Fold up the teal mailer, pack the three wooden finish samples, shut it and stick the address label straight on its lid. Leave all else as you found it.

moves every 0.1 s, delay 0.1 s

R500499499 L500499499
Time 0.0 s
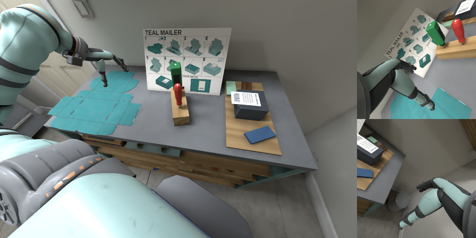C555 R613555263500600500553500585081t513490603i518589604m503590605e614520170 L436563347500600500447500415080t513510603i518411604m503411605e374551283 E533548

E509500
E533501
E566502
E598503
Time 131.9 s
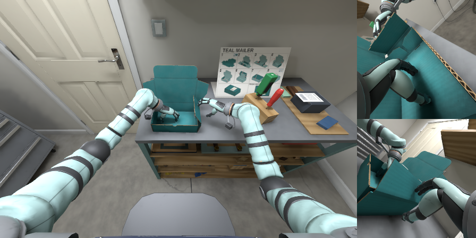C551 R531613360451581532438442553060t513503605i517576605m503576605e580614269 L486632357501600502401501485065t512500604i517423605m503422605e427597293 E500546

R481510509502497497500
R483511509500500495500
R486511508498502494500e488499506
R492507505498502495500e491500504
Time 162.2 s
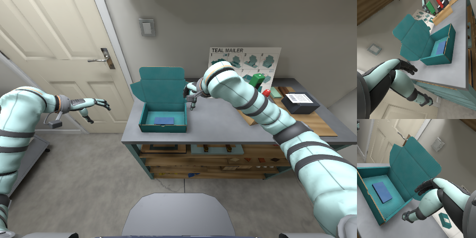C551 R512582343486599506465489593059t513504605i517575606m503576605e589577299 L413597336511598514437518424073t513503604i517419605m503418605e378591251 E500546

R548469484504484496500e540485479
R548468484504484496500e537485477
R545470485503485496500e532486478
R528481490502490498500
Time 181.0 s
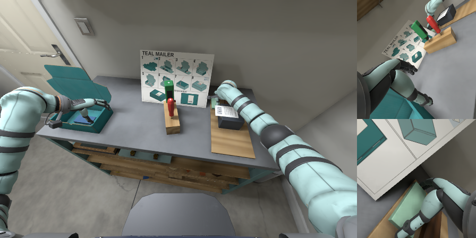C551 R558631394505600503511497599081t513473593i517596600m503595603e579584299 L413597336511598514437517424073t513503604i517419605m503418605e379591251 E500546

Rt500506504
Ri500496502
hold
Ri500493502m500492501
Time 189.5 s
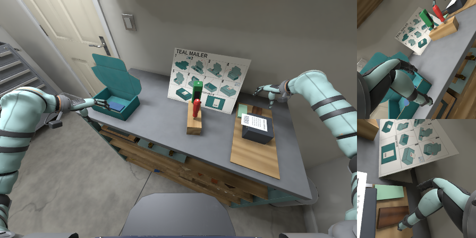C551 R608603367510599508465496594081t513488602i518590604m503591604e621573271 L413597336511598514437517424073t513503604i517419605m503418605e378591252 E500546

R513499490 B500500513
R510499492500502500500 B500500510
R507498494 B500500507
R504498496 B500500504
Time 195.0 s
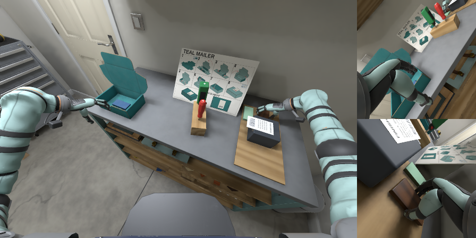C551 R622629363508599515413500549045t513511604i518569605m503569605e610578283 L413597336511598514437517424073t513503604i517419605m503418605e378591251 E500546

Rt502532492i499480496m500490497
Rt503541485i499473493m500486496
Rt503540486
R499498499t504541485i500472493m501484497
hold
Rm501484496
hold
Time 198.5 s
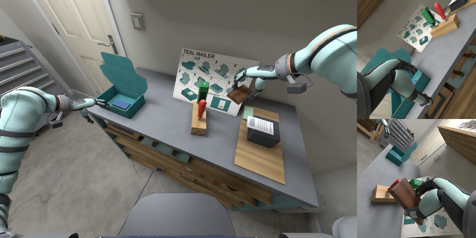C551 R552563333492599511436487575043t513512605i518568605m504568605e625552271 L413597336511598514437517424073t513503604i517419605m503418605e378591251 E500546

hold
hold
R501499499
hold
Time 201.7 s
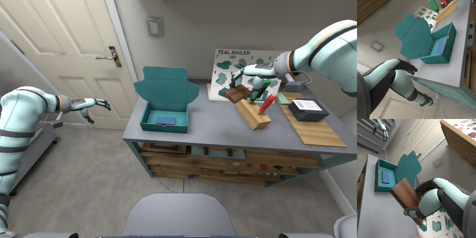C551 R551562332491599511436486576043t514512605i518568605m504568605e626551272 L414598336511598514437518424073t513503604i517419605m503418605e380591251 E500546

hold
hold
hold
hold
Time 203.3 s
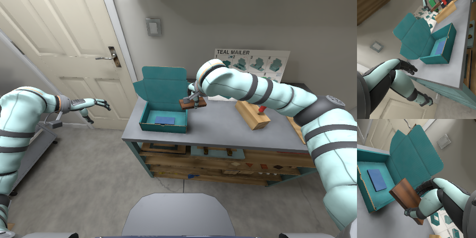C551 R512587346507600506474496596043t513512604i518568605m504568605e588558305 L413597336511598514437517424073t513503604i517419605m503418605e378591251 E500546

R454528515499515497500t505541484
R455529514500514497500
R460529512500513497500
R468530509500511498500
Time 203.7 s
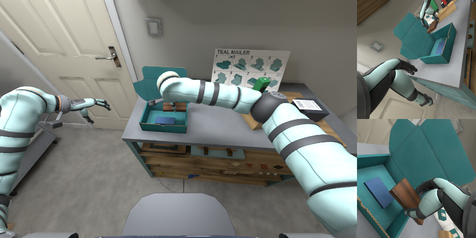C551 R492600353514599501496500600043t513512604i518568605m504568605e560561310 L413597336511598514437517424073t513503604i517419605m503418605e379591251 E500546

R478533506501507499500
R488535503501504499500
R496534501
R500532499
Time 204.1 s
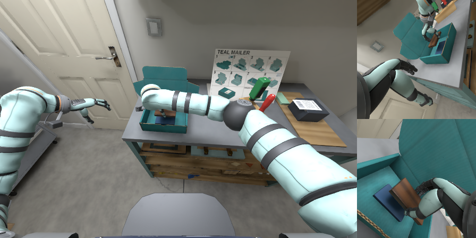C551 R482615356518598498508501600043t514512604i518568605m504568605e544566308 L414597336511598514437517424073t513503604i517419605m503418605e379591251 E500546

R501524498
R501516498t503532491i499478496m500488498
R500507499t501512498i500493499m500496499
R500501499t500499500i500501500m500501500
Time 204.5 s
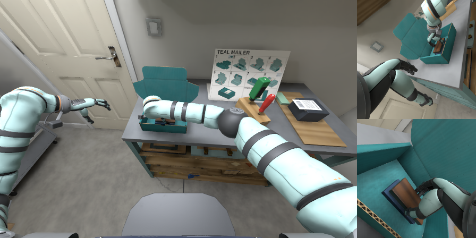C551 R482627356518598498508500600044t514512605i518568605m504568605e542572305 L414597336511598514437517424073t513503604i517419605m503418605e379591251 E500546

Rt500499500i500501500m500501500
Rt500499500i500501500m500502500
Rt500499500i500502500m500502500
Rt500495500i500505500m500505500
Rt499490499i500509500m500508500
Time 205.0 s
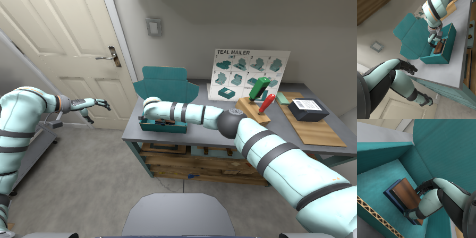C551 R481627356518598499508500600049t514509605i518571605m503571605e541572305 L414597336511598514437517424073t513503604i517419605m503418605e379591251 E500546

Rt499494500i500506500m500505500
Rt499498500i500501500m500501500
Ri500497500m500498500
Rt500502500
hold
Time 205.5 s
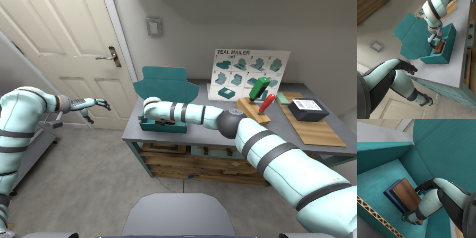C551 R481627356518598499508500600061t513502604i518576605m503576605e541572305 L414597336511598514437517424073t513503604i517419605m503418605e379591251 E500546

hold
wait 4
R501488498
R501476498
R501465496
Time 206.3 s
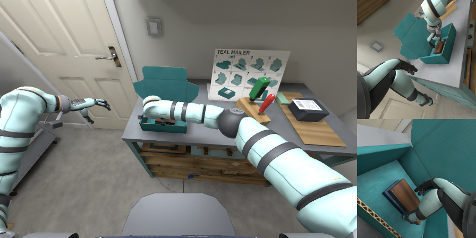C551 R481624356517598499508500600059t513503604i518575605m503575605e542572305 L414597336511598514437517424073t513503604i517419605m503418605e379591251 E500546

R503458494
R508456492500498501500e514480508
R515456490500495501500
R528460487501491502500
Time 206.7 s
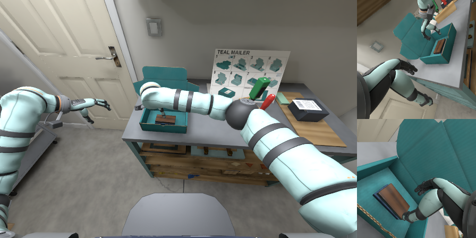C551 R485605353516599500504499600059t513503604i518575605m503575605e550563309 L414598336511598514437518424073t513503604i517419605m503418605e379591251 E500546

R540464485501488503500
R549466484501485504500
R552468484501484504500
R553469483501484504500
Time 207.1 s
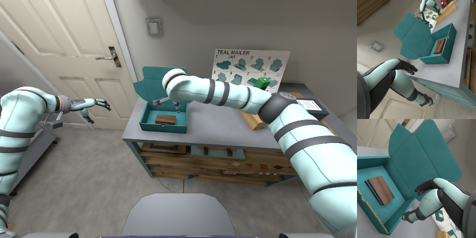C551 R501592348510599505486496599059t513503604i518575605m503575605e569560310 L414597336511598514437518424073t513503604i517419605m503418605e379591251 E500546

R553468483500483504500
R553468483500483504500
R553469483501483504500e558496464
R553469483501483504500e553496459
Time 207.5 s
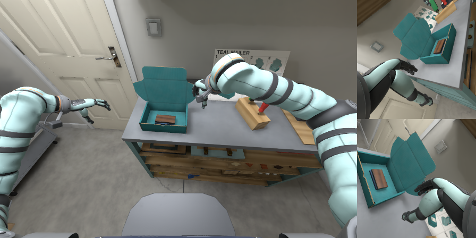C551 R523578341502600509462492592059t513503604i518575605m503575605e598557300 L413597336511598514437518424073t513503604i517419605m503418605e379591251 E500546

R553469483501484504500e548494455
R553468484501484504500e542492453
R549470485501484504500e534492455
R530481490501490502500
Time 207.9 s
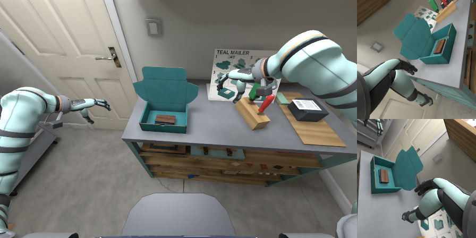C551 R545565334493599511441487579059t513503604i518575605m503575605e619555281 L413597336511598514437518424073t513503604i517419605m503418605e378591251 E500546

hold
R501498500
R500499500499500500500
hold
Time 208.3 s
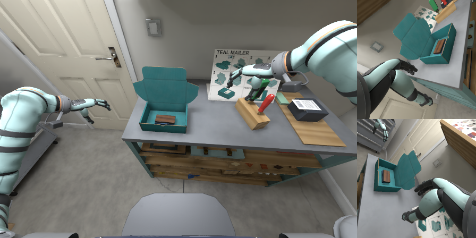C551 R550562333491599511436486576059t513503604i518575605m503575605e624554274 L413598337511598514437517424073t513503604i517419605m503418605e378591251 E500546

hold
B500496501
B499488504
B498479507
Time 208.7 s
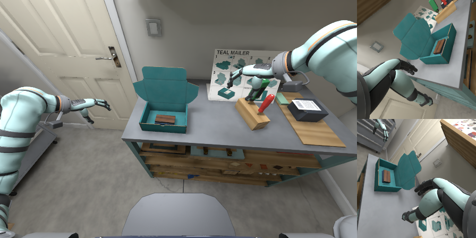C551 R550562333491599511436486576059t513503604i518575605m503575605e625553273 L414598337511598514437518424073t513503604i517419605m503418605e379591251 E500546

B498472509
B498464511
B497456513
B496450515
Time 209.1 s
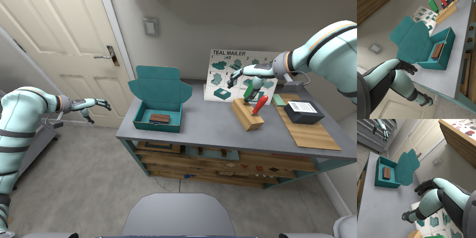C551 R551562333491599511436486576059t513503604i518575605m503575605e623553273 L414598337511598514437518424073t513503604i517419605m503418605e377591252 E500546

B496445517
B496439519
B496435520
B496433521
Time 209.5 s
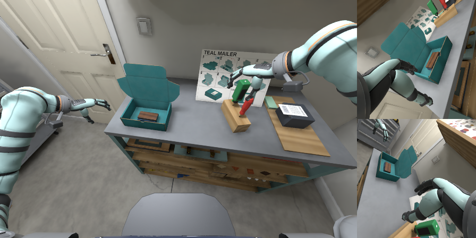C551 R550562333491599511436486576059t513503604i518575605m503575605e625553274 L414598337511598514437518424073t513503604i517419605m503418605e379591251 E500546

B496432521
B496431521
B496431521
B496432521
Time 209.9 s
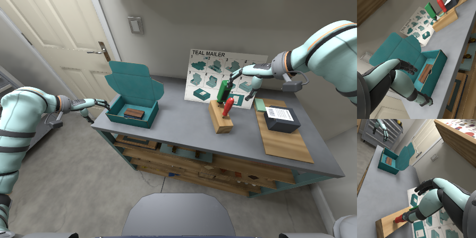C551 R550562333491599511436486576059t513503604i518575605m503575605e621553273 L413598337511598514437517424073t513503604i517419605m503418605e375591253 E500546

B496435520
B496438519
B496443517
B497449515
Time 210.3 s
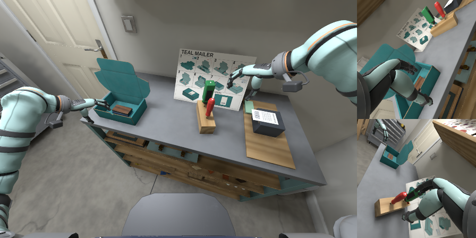C551 R550562333491599511436486576059t513503604i518575605m503575605e620553273 L413597337511598514437517424073t513503604i517419605m503418605e375591252 E500546

B497456514
B497462512
B498470509
B499478507
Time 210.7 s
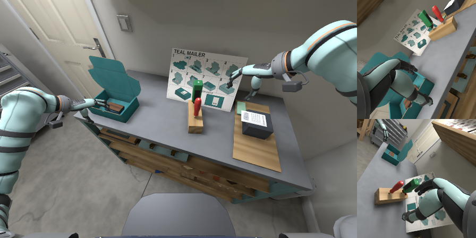C551 R550563333491599511436486576059t513503604i518575605m503575605e621553273 L413597337511598514437517424073t513503604i517419605m503418605e376591252 E500546

R497498499 B499486504
hold
hold
hold
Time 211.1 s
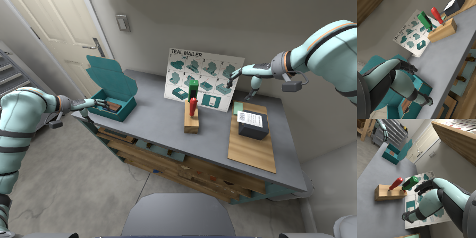C551 R549563333491599511436486576059t513503604i518575605m503575605e623553274 L413597337511599514437517424073t513503604i517419605m503418605e377591251 E500546

hold
hold
hold
hold
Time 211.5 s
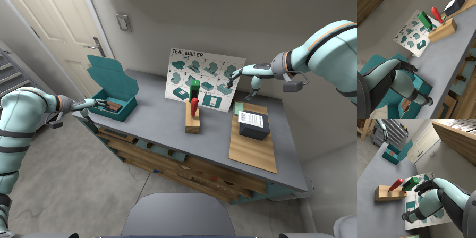C551 R550562333491599511436486576059t513503604i518575605m503575605e624553274 L413598337511598514437517424073t513503604i517419605m503418605e379591251 E500546

hold
hold
R516512510500494498500t500497500i500503500m500502500
R533526522500488496500t500492500i500508500m500508500
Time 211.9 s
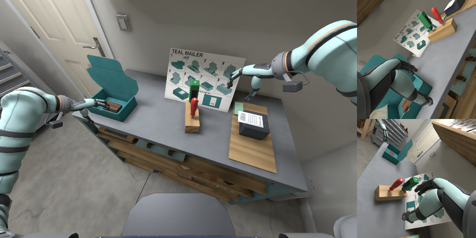C551 R551563334491599511435486575059t513503604i518575605m503575605e624553274 L413598337511598514437517424073t513503604i517419605m503418605e379591251 E500546

R540532526500487496500t500492500
R541531526501487496500
R540531526501486495500e492523505
R538531526501486494500
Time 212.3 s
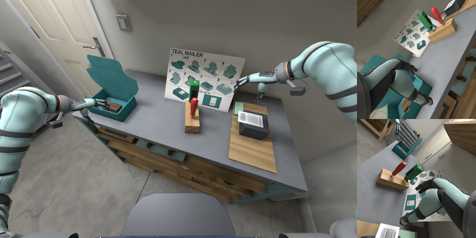C551 R568577345495599509421490560075t513495604i518583605m503583606e624563271 L413597337511598514437517424073t513503604i517419605m503418605e378591251 E500546

R538531526501487495500
R538530525501487495500
R536531525500487494500
R532531524500488495500
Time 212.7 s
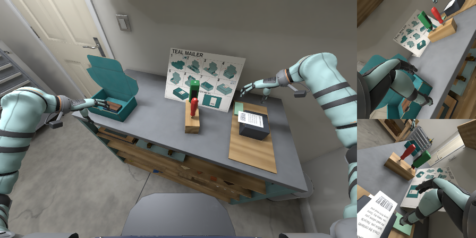C551 R585591357499600509409495542076t513495604i518583605m503583605e619570276 L413598337511598514437517424073t513503604i517419605m503418605e378591251 E500546

R521530520501491496500
R509530517501495496500
R498530514501498497500
R491527511
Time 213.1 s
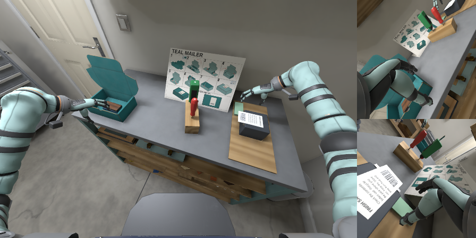C551 R592606366502600509405499531076t513495604i518583605m503583605e610572285 L413598336511598514437517424073t513503604i517419605m503418605e378591251 E500546

R492516506501500499500
hold
hold
hold
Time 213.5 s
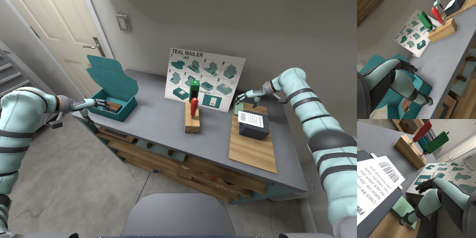C551 R590612368503599510405500531076t513495604i518583605m503583605e606575288 L413598336511598514437517424073t513503604i517419605m503418605e378591251 E500546

R500511501
R501524503
R501529503
R501529502
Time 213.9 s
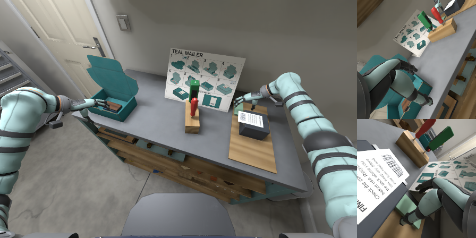C551 R590619370503599510405500531076t513495604i518583605m503583605e604577289 L413598336511598514437517424073t513503604i517419605m503418605e378591251 E500546

R501523501
R501516500
R500508499
hold
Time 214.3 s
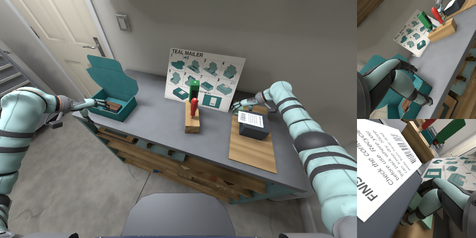C551 R591629370503599510405500531076t513495604i518583605m503583605e600580290 L413598336511598514437517424073t513503604i517419605m503418605e378591251 E500546

hold
Rt500503500i500497500m500498500
Rt500506500i500495500m500496500
Rm500496500
Rt500505500i500496500m500495500
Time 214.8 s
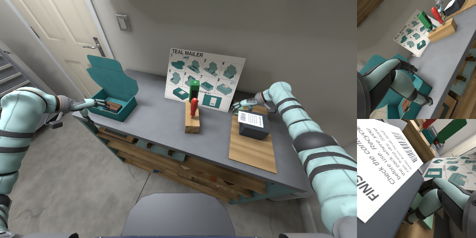C551 R591629370503599510405500531068t513499604i518579605m503581605e600580290 L413598336511598514437517424073t513503604i517419605m503418605e378591251 E500546

Rt500505500i500496500m500495500
Rt500505500i500495500m500495500
Rt500505500i500495500m500495500
Rt500505500i500495500m500495500
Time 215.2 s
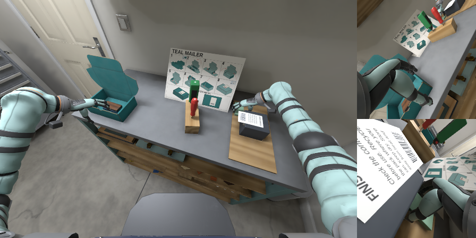C551 R591629370503599510405500531057t513505604i518574605m503575605e600580290 L413598336511598514437517424073t513503604i517419605m503418605e378591251 E500546

Rt500505500i500495500m500495500
Rt500505500i500495500m500495500
Rt500504500i500495500m500495500
Rt500507500m500498500
Rt501523496i499487498m500493498
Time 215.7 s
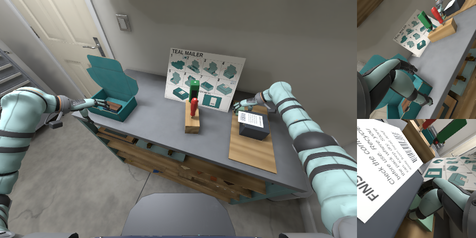C551 R591629370503599510405500531047t513509605i518568606m504569606e600580290 L413598336511598514437517424073t513503604i517419605m503418605e378591251 E500546

Rt503538489i499477495m500488497
Rt504541486i499474493m500486496
Rt504541485i499472492m500483496
Ri499471492
hold
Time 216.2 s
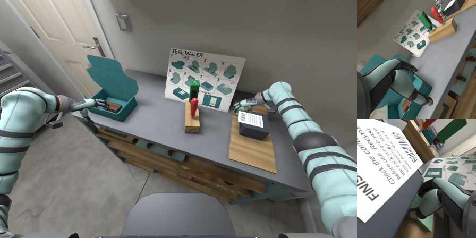C551 R591629370503599510405500531044t513512605i517568605m503569605e600580290 L413598336511598514437517424073t513503604i517419605m503418605e378591251 E500546

Rt504541484
hold
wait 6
Rt502541485i501471492
hold
